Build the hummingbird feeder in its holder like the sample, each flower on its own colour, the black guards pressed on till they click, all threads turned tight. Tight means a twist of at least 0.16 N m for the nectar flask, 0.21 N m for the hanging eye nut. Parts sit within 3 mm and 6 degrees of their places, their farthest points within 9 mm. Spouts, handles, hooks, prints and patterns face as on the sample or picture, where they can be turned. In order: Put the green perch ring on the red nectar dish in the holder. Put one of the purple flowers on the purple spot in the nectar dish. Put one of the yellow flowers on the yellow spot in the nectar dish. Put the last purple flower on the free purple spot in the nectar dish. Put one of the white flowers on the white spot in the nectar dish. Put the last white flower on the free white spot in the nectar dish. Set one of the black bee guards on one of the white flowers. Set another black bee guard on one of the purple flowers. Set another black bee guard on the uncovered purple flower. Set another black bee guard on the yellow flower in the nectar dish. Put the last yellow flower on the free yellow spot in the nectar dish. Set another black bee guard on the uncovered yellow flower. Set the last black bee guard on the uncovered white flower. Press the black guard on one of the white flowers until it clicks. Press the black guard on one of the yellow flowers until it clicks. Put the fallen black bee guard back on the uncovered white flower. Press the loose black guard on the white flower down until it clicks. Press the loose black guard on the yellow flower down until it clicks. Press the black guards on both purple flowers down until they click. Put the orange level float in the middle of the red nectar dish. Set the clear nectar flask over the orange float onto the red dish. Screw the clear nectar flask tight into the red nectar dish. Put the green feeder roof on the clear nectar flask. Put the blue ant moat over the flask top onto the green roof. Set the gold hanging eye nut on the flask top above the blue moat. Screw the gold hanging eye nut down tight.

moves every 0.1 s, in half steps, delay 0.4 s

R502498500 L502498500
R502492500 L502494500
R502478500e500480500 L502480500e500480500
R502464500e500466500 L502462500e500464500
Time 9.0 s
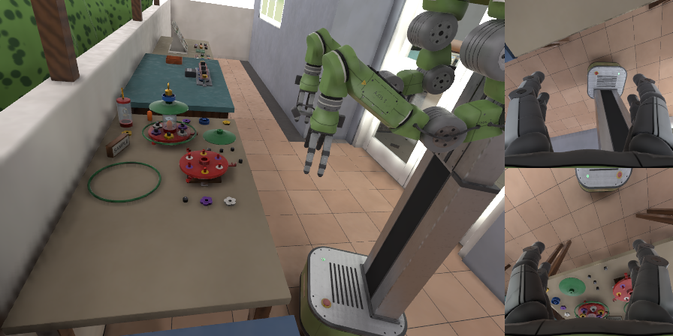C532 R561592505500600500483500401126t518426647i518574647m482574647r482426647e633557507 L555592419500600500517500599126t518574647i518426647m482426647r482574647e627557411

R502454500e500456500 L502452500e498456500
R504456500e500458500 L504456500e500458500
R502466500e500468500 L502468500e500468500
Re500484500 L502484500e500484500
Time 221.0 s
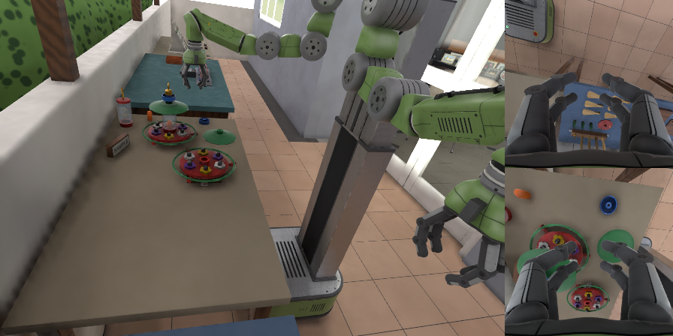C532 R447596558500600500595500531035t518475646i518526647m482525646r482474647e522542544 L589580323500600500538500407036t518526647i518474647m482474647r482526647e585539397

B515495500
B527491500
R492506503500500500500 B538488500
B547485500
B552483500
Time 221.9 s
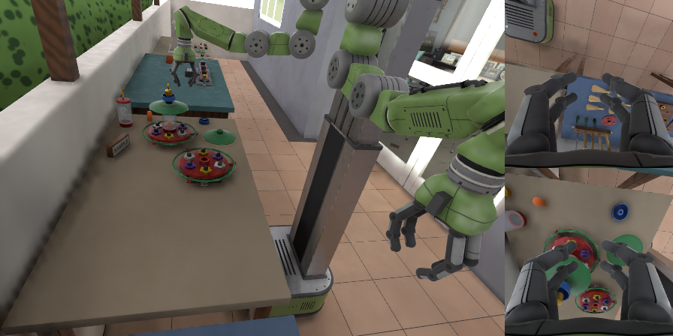C532 R429595560499600500595501531035t518475646i518526647m482525646r482474647e501543546 L571580326499600500538500407036t518526647i518474647m482474647r482526647e564539400

B539487500
B530490500
B519494500
hold
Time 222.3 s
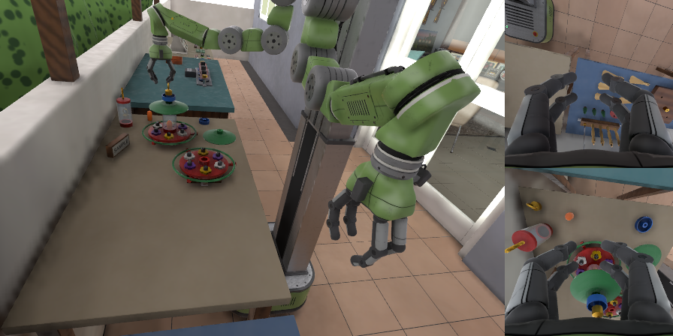C532 R405596563500600500595500531035t518475646i518526647m482525646r482474647e479543549 L547580329500600500538500407036t518526647i518474647m482474647r482526647e541539403

hold
hold
hold
hold
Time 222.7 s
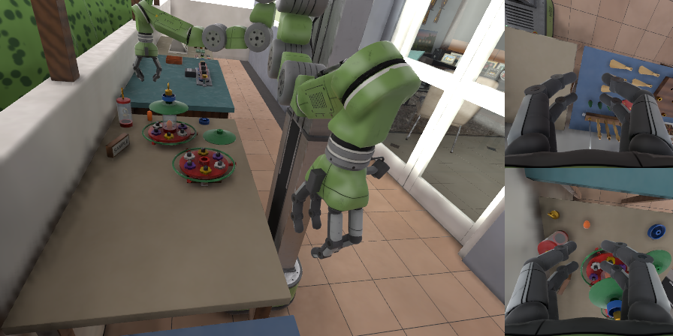C532 R394596565500600500595500531035t518475646i518526647m482525646r482474647e471543551 L536580331500600500538500407036t518526647i518474647m482474647r482526647e533539404

hold
hold
hold
hold
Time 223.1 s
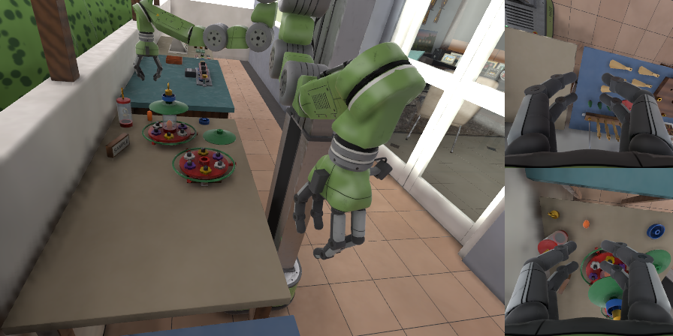C532 R396595565499600500595501531035t518475646i518526647m482525646r482474647e470543551 L538580330499600500538500407036t518526647i518474647m482474647r482526647e533539404

hold
R506500501500498500500
R506516501500490500500
R506536501500480500500
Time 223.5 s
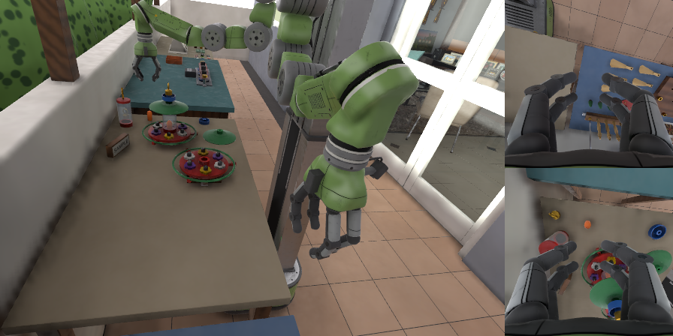C532 R394596565500600500595500531035t518475646i518526647m482525646r482474647e470543551 L536580330500600500538500407036t518526647i518474647m482474647r482526647e532539404

R506562503500472500500
R504582502500468500500
R504586502500466502500
R502580502500466502500
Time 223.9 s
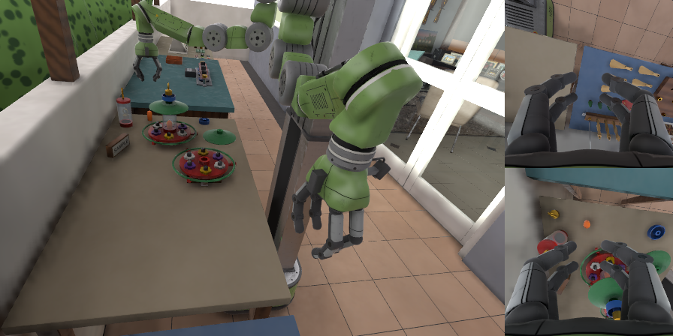C532 R395597565500600500594500534035t518475646i518526647m482525646r482474647e470543550 L537580330499600500538500407036t518526647i518474647m482474647r482526647e532539404

R502568502500466502500
R502554502500466500500
R502538502500472502500
R502526500500480502500
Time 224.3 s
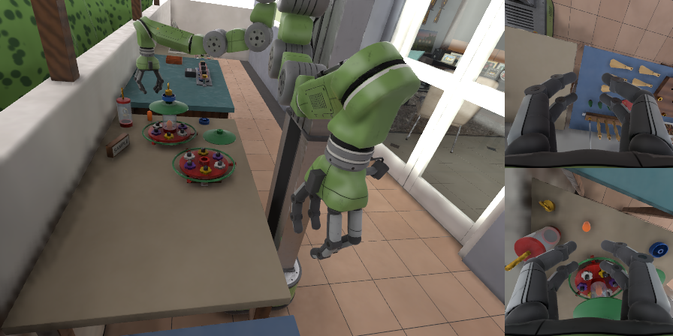C532 R396612565500600500585500553035t518475646i518526647m482525646r482474647e471549550 L536580330500600500538500407036t518526647i518474647m482474647r482526647e532539404

R504512502500490502500
R504504502500496500500
R502498502
hold
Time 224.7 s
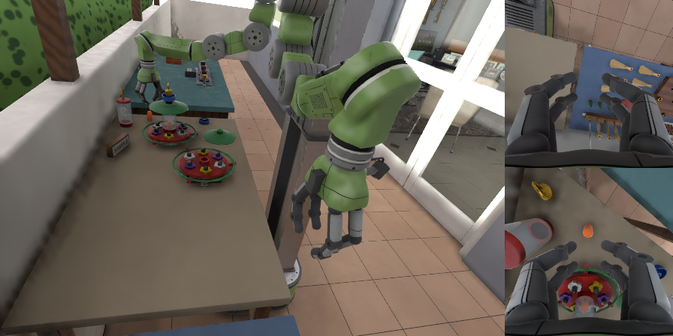C532 R395624565500600500570500571035t518475646i518526647m482525646r482474647e471552550 L536580330500600500538500407036t518526647i518474647m482474647r482526647e532539404

R500502500
R500522502
R500544504
R499558506
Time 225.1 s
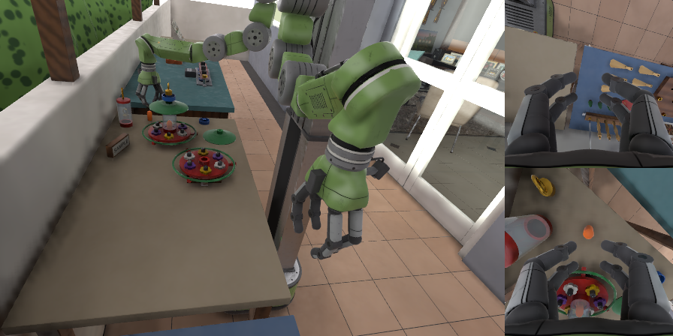C532 R396625565500600500567500575035t518475646i518526647m482525646r482474647e471552550 L536580330500600500538500407036t518526647i518474647m482474647r482526647e532539404

R499560506
R500548504
R502532500
R502516500
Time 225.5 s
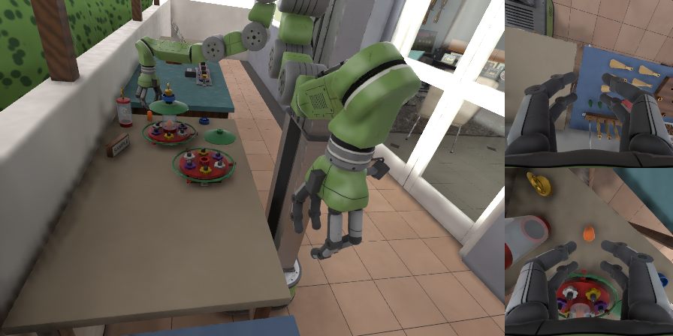C532 R395631565500600500567500574035t518475646i518526647m482525646r482474647e469554551 L536580330500600500538500407036t518526647i518474647m482474647r482526647e532539404

hold
hold
hold
hold
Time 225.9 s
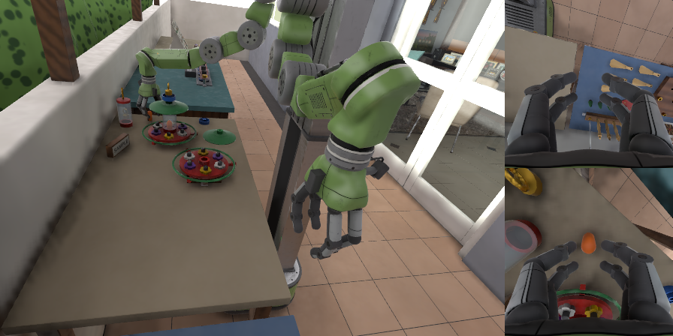C532 R395640565500600500567500574035t518475646i518526647m482525646r482474647e467555551 L536580330500600500538500407036t518526647i518474647m482474647r482526647e532539404

hold
R500498502
R500498504
hold
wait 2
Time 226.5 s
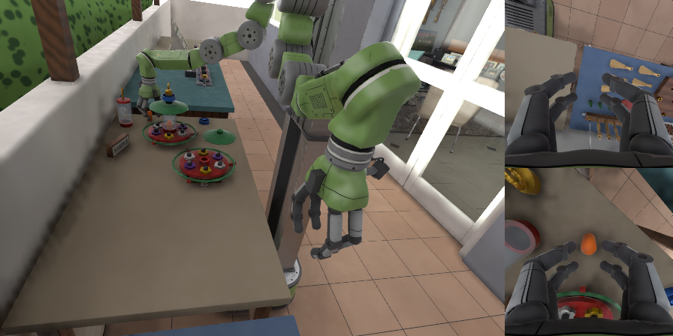C532 R395641565500600500567500574035t518475646i518526647m482525646r482474647e468555551 L536580330500600500538500407036t518526647i518474647m482474647r482526647e532539404

Rt500505500i500494499m500495500r500507499
R502502500t500511500i500488499m500489500r500512499
Rt500506500i500494500m500494500r500506500
Rt500506498i500490497m500490497r500510497
R502498502t500514494i500478491m500479491r500521491
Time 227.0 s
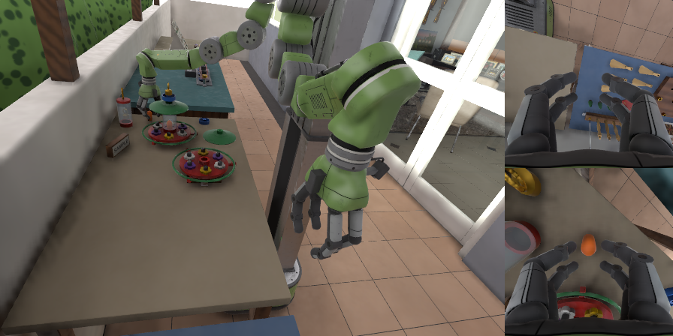C532 R395641566500600500567500574033t518476646i518525647m482525646r482475647e467555551 L536580330500600500538500407036t518526647i518474647m482474647r482526647e532539404

Rt500522489i500467483m500469484r500532483
Rt500523489i500468483m500474486r500526485
Rt500524489i500468483r500521488
R502490502
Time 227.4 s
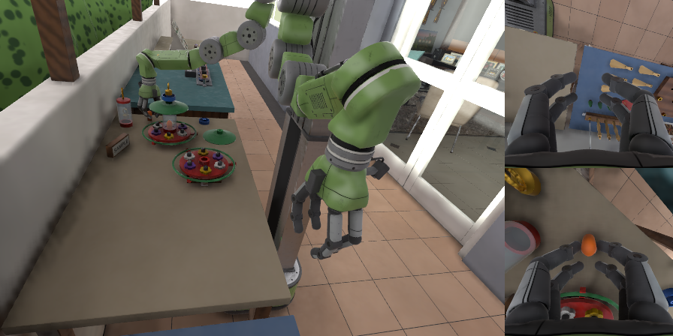C532 R395641565500600500567500574019t518483646i518517646m482515645r482486645e467555551 L536580330500600500538500407036t518526647i518474647m482474647r482526647e532539404

R502480502
R500470502i500467483
R502462500
R500442500500498500500
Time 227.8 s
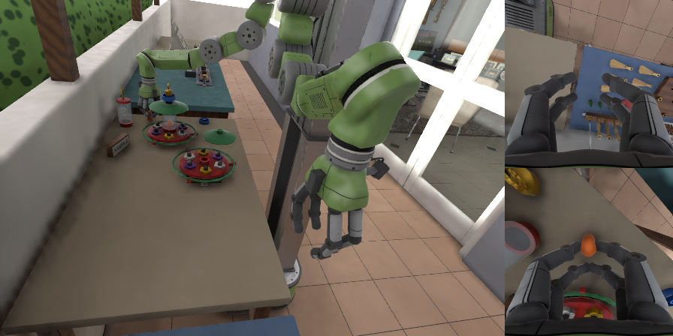C532 R395641566500600500567500574016t518484645i518516645m482506641r482495641e467555551 L536580330500600500538500407036t518526647i518474647m482474647r482526647e532539404

R502424500500496500500
R500404502500494500500
R502394498500494500500
R500390480500494498500
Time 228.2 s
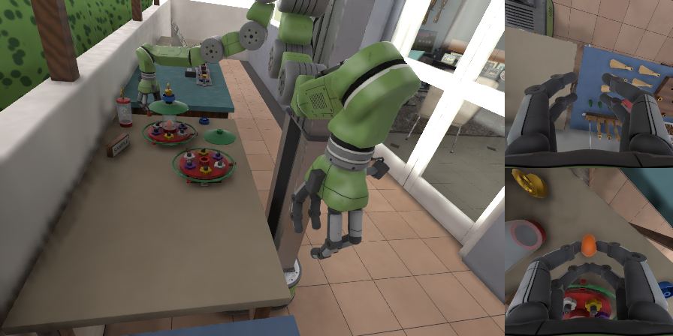C532 R395634566500600500567500574016t518484646i518516646m482506642r482496642e469555551 L536580330500600500538500407036t518526647i518474647m482474647r482526647e532539404

R501400456498494498500
R500422428498494498500
R500444405500492498500
R500462391500492498500e498482462
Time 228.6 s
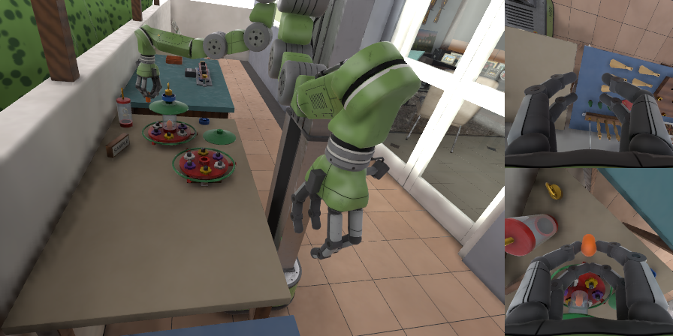C532 R395614565499600500564501577016t518484646i518516646m482506642r482496642e471550550 L536580330500600500538500407036t518526647i518474647m482474647r482526647e532539404

R500474387498494500500e496486461
R502486388498494500500e494492461
R502492388498494500500e492496459
R504494388498494500500e488496459
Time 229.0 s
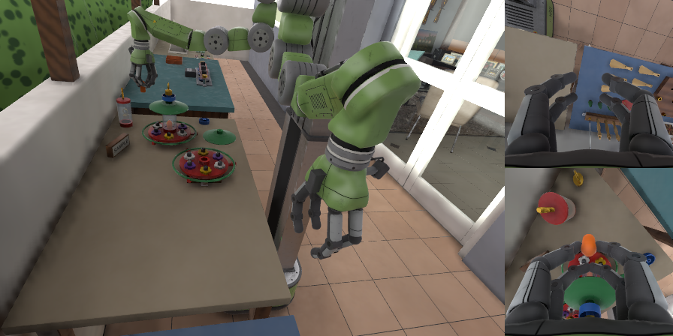C532 R395600549500600500560500580016t518484646i518516646m482506642r482496642e472545546 L536580330500600500538500407036t518526647i518474647m482474647r482526647e532539404

R506496388498494500500e491496457
R514500387498494500500
R524498390498494500500
R540498394500494500500 L502498502
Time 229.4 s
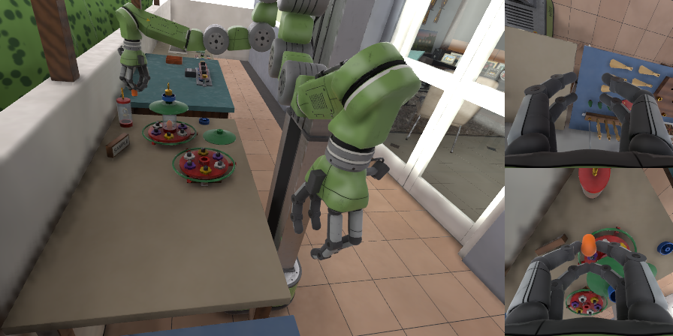C532 R394597525500600500556500583016t518484646i518516646m482506642r482496642e471543537 L536580330500600500538500407036t518526647i518474647m482474647r482526647e532539404

R553498399500494500500
R568500409498492500500
R579498420498492500500
R592498433498494500500
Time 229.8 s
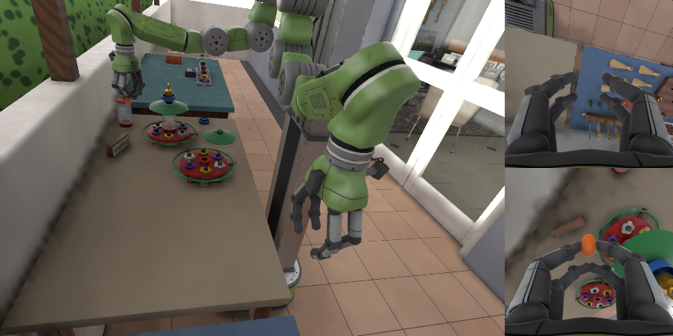C532 R398597502500600500553500585016t518484646i518516646m482506642r482496642e470542528 L536580330500600500538500407036t518526647i518474647m482474647r482526647e532539404

R600500446498494500500
R607500459498494500500
R610500468500494500500
R613500476500494498500
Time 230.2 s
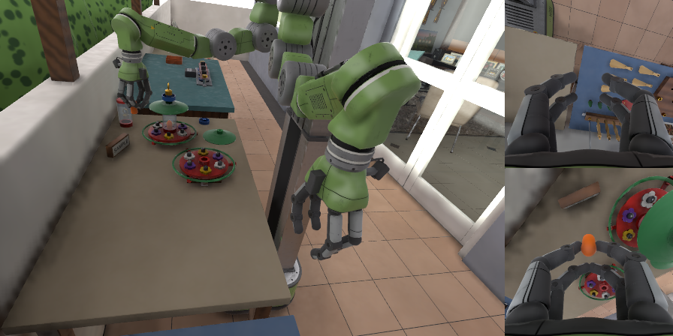C532 R412597483500600501548500587016t518484646i518516646m482506642r482496642e476544522 L536580330500600500538500407036t518526647i518474647m482474647r482526647e532539404

R615502480500494498500
R617504482498494498500
R616506484498494498500
R616510484500492498500
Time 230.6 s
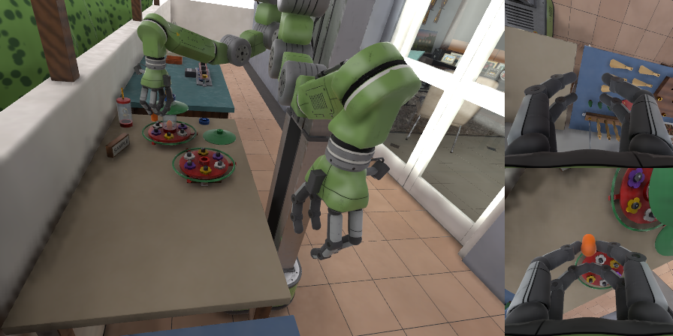C532 R433597474499600500545500589016t518484646i518516646m482506642r482496642e489548523 L536580330500600500538500407036t518526647i518474647m482474647r482526647e532539404

R612518484500492498500
R602532485500494498500
R584546489500494498500
R551556493500494498500
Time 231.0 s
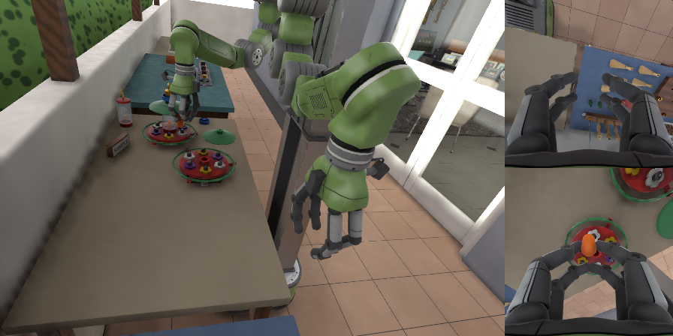C532 R457597469499600499541501591016t518484646i518516646m482506642r482496642e502551529 L536580330500600500538500407036t518526647i518474647m482474647r482526647e532539404

R520560498498494498500
R502550502498496498500
R500534502498496500500
R500516502
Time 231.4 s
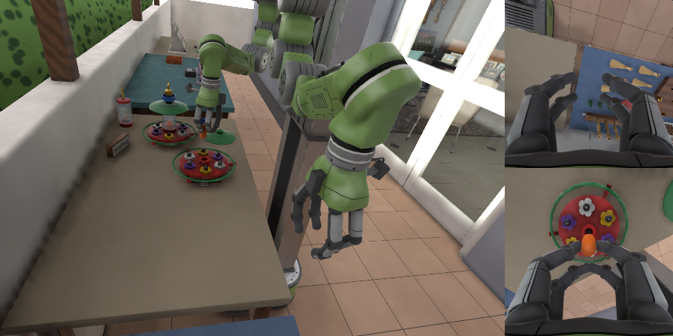C532 R476605466499600500536500593016t518484646i518516646m482506642r482496642e508555535 L536580330500600500538500407036t518526647i518474647m482474647r482526647e532539404

hold
R500498502500500500500
hold
hold
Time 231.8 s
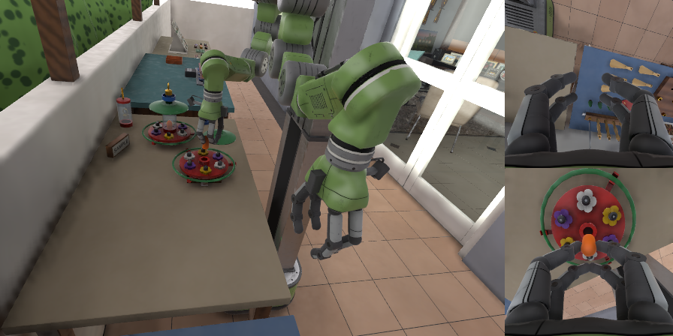C532 R477614466500600500533500594016t518484646i518516646m482506642r482496642e509559536 L536580330500600500538500407036t518526647i518474647m482474647r482526647e532539404

R498518502
R498538502
R498548502
R500548502
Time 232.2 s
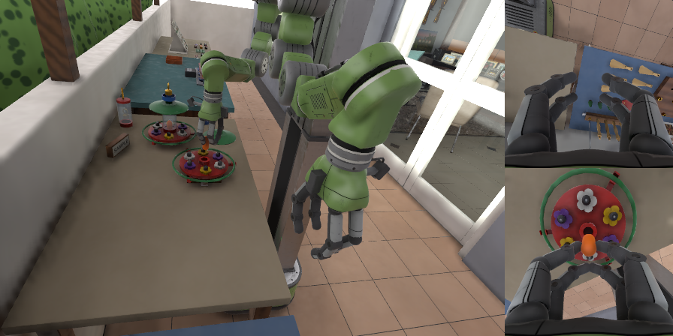C532 R477614466500600500533500594016t518484646i518516646m482506642r482496642e509559536 L536580330500600500538500407036t518526647i518474647m482474647r482526647e532539404

R500538502
R502526502
R502520502
R502520502
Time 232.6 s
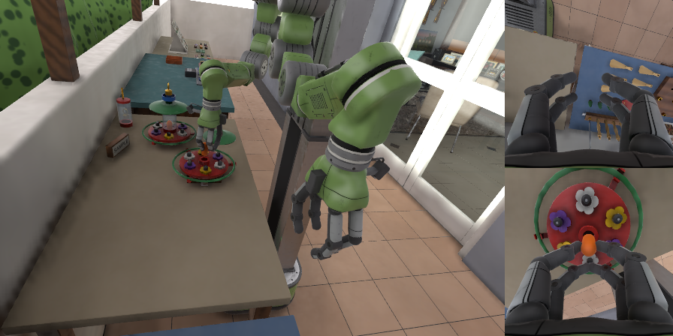C532 R477622466500600500533500594016t518484646i518516646m482506642r482496642e509561536 L536580330500600500538500407036t518526647i518474647m482474647r482526647e532539404

hold
R500504502
hold
hold
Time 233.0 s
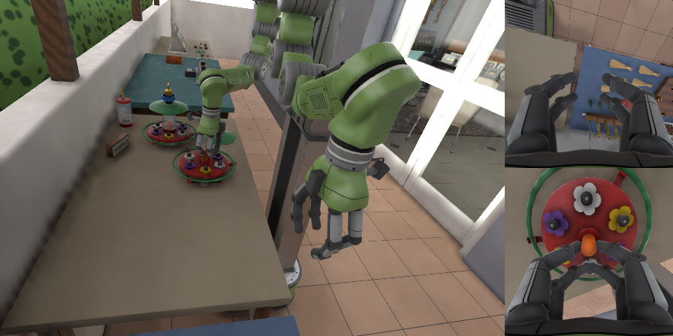C532 R477628466500600500533500594016t518484646i518516646m482506642r482496642e509563536 L536580330500600500538500407036t518526647i518474647m482474647r482526647e532539404

Rt500517492i500474487m500484491r500516491
R502500502t500506498i500490497m500494498r500506498
Rt500499500i500501500m500501500r500499500
Rt500499500m500501500r500499500
R500492502t500499500i500502500m500501500r500499500
R500482502t500498500i500502500m500502500r500498500
R500470502t500494500i500505500m500508501r500492501e498484498 Le500502498
R498464504t500488500i500511500m500517503r500482503
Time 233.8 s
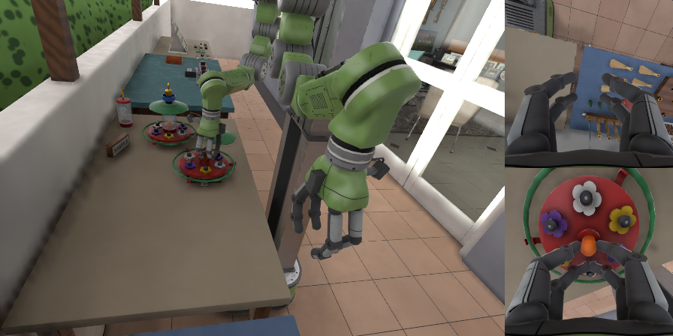C532 R477629466500600500533500594020t518482646i518518646m482508642r482494642e509564536 L536580330500600500538500407036t518526647i518474647m482474647r482526647e532539404

R477456510500502500500t500484500i500516500m500523503r500476503
R452450517500504500500t500485501i500516501m500523503r500476503
R429436523500508500500t500491500i500511500
R417430527500508500500m500509501r500491501
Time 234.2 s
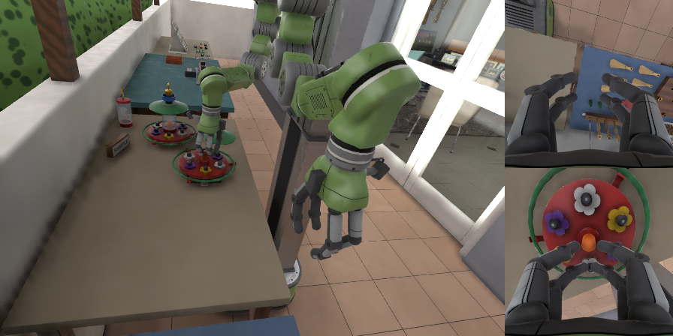C532 R477624466500600500533500594027t518478646i518521646m482512643r482489643e509562536 L536580330500600500538500407036t518526647i518474647m482474647r482526647e532539404

R410430529500508500500r500496500
R408436530502508500500i500501500m500502500
R402444532502508500500
R398454533502508500500r500499500
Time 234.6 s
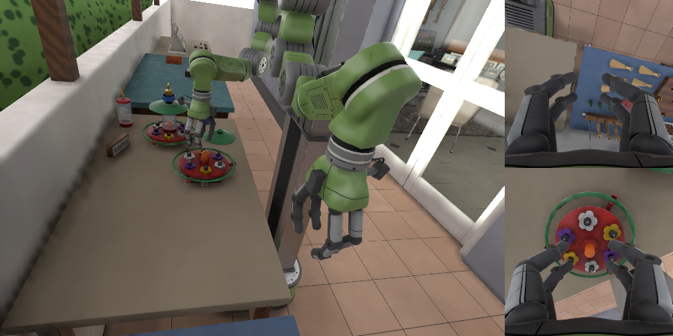C532 R466613469500600499537501593060t518462647i518538647m482536646r482464647e508559535 L536580330500600500538500407036t518526647i518474647m482474647r482526647e532539404

R396466535500508500500
R391476537500510502500
R391488541502508502500
R393496545502508502500
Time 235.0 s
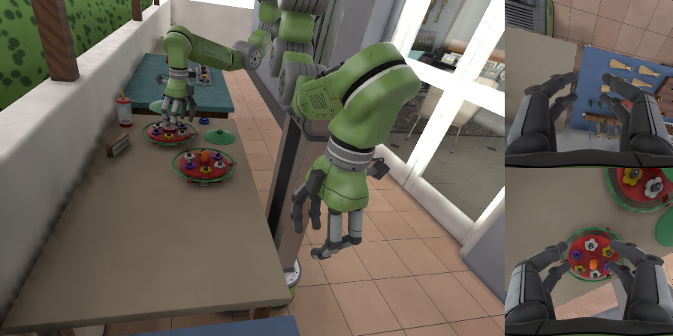C532 R444600476501600500542500591062t518461646i518539646m482539647r482462647e498551529 L536580330500600500538500407036t518526647i518474647m482474647r482526647e532539404

R398500553500508502500
R403500562500508502500
R411498575500508502500
R419498584500508502500
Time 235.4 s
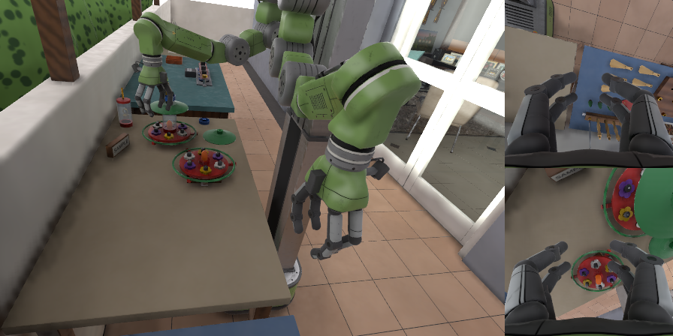C532 R424597483501600500547499588062t518461646i518539646m482539647r482461647e488548526 L536580330500600500538500407036t518526647i518474647m482474647r482526647e532539404

R430500591500508502500
R435500598500510502500
R439500600502510502500
R439498602502508502500
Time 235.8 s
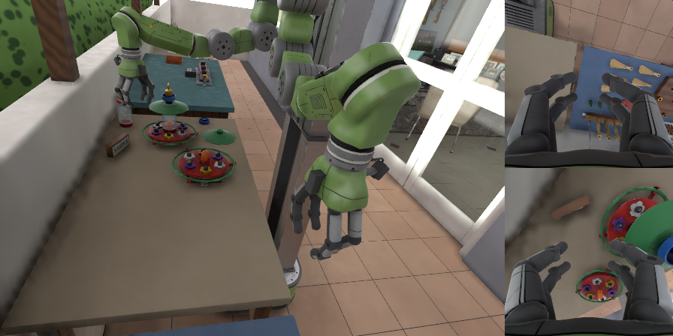C532 R404597496501600500552500585062t518461646i518539646m482539647r482461647e475545526 L536580330500600500538500407036t518526647i518474647m482474647r482526647e532539404

R439498600502508502500
R441498600500508502500
R443500597500508502500
R446498591500508502500
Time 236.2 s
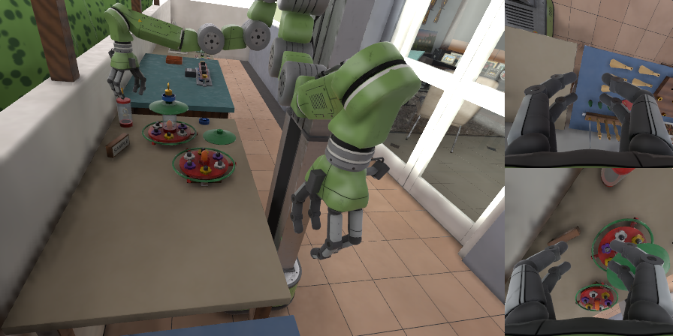C532 R390597516501600500558500582062t518461646i518539646m482539647r482461647e466542532 L536580330500600500538500407036t518526647i518474647m482474647r482526647e532539404

R455498578502508502500
R463498562502508502500
R475500544500506502500
R485498531500504502500
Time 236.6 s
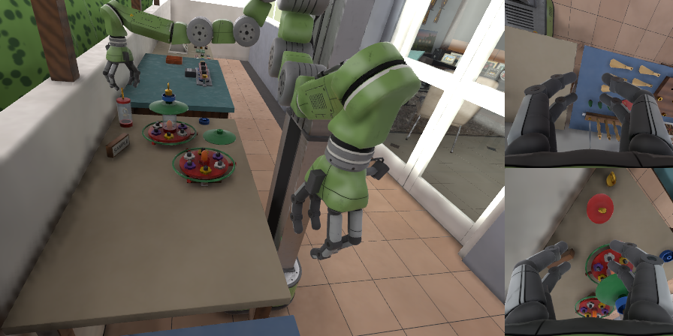C532 R377597538501600499563500578062t518461646i518539646m482539647r482461647e453537541 L536580330500600500538500407036t518526647i518474647m482474647r482526647e532539404

R494498517
R499496506500502500500
hold
hold
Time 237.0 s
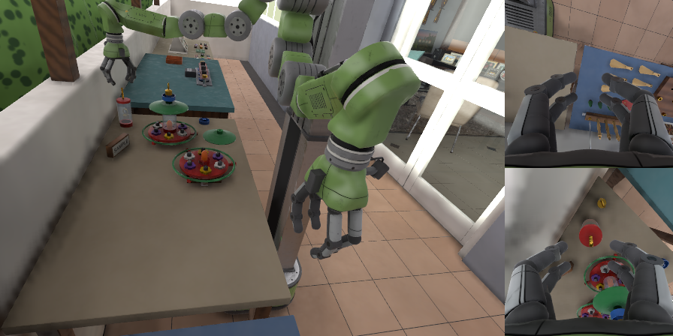C532 R371597547500600499566500575062t518461646i518539646m482539647r482461647e448533545 L536580330500600500538500407036t518526647i518474647m482474647r482526647e532539404

hold
R502500500
hold
R502500500
hold
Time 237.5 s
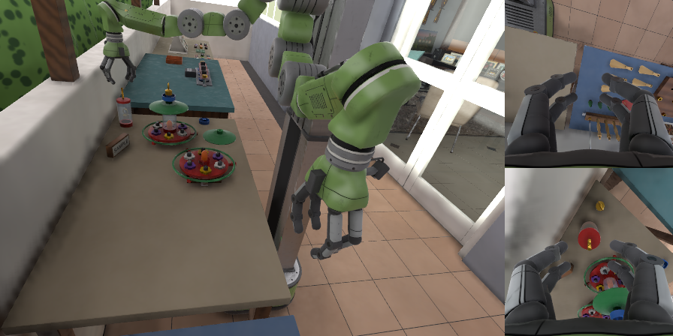C532 R370597549500600500567500574062t518461646i518539646m482539647r482461647e447533546 L536580330500600500538500407036t518526647i518474647m482474647r482526647e532539404

hold
R506534501
R508570501502500502500
R508594501
R504590500
R504574502
R502550502
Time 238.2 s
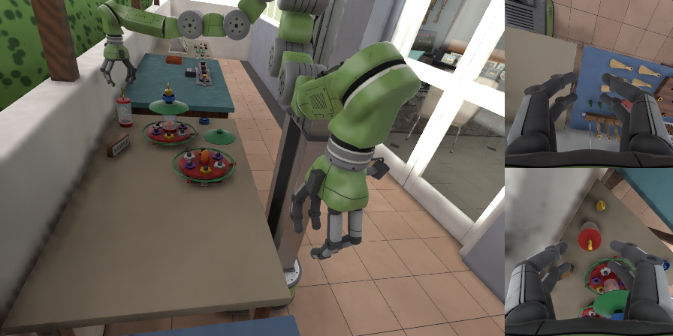C532 R371602548501600500567500574062t518461646i518539646m482539647r482461647e447534545 L536580330500600500538500407036t518526647i518474647m482474647r482526647e532539404

R502524502
hold
hold
hold
